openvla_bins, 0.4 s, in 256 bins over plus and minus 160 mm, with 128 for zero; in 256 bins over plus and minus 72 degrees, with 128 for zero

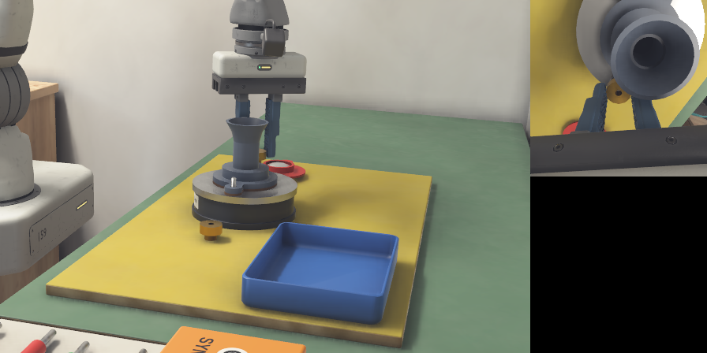R -11 -38 1033, -4 96 26, -96 4 -27, 24. Camera 325, 4 -96 -27

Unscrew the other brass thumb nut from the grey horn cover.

129 128 128 129 126 127 91
